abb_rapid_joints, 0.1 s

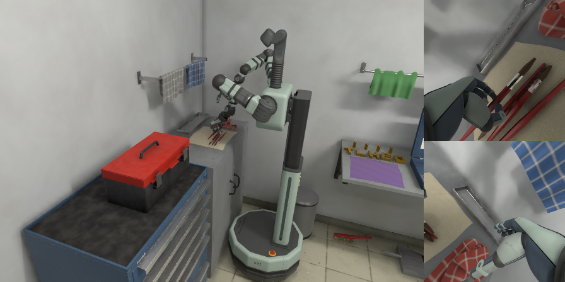R joints 154 50 38 138 56 10 -13, 427 -235 1090, 0 0 -100, 100 0 0, 81, tips 13 -10 103, 18 89 104, 3 90 105, -11 90 102. L joints 114 -12 58 112 68 23 33, 418 -36 944, 0 1 -100, -100 0 0, 4, tips 15 -26 90, 16 -48 92, 6 -37 54, -8 -35 48. Torso joints 797. Base. Camera -168 1622 1734, 31 -84 -44, -94 -35 2
T_ROB_R: MoveAbsJ [154.3,49.7,37.7,138.0,56.3,9.5,-12.7], vmax, fine, tool0;
T_ROB_R: g_MoveTo 80.6;
T_ROB_R: Set_thumb [12.5,-10.3,103.3];
T_ROB_R: Set_index [17.8,89.0,104.3];
T_ROB_R: Set_middle [3.3,89.6,105.3];
T_ROB_R: Set_ring [-10.6,89.9,102.2];
T_ROB_L: MoveAbsJ [113.7,-11.5,58.2,112.5,68.0,23.1,33.1], vmax, fine, tool0;
T_ROB_L: g_MoveTo 3.8;
T_ROB_L: Set_thumb [14.6,-26.0,90.3];
T_ROB_L: Set_index [15.7,-47.6,92.1];
T_ROB_L: Set_middle [5.7,-37.2,54.1];
T_ROB_L: Set_ring [-8.4,-35.5,47.9];
Set_torso [797.1];
Set_base [0.0,0.0,0.0];

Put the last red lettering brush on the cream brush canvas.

T_ROB_R: MoveAbsJ [154.2,49.5,37.8,137.9,56.3,9.5,-12.6], vmax, fine, tool0;
T_ROB_L: MoveAbsJ [112.2,-15.3,58.2,112.5,69.6,23.6,37.4], vmax, fine, tool0;
T_ROB_L: g_MoveTo 0.0;
T_ROB_L: Set_thumb [15.3,-30.4,88.9];
T_ROB_L: Set_index [15.9,-44.2,90.0];
T_ROB_L: Set_middle [5.7,-37.3,54.1];
T_ROB_L: Set_ring [-8.4,-35.0,48.3];
Set_base [0.2,0.0,0.0];
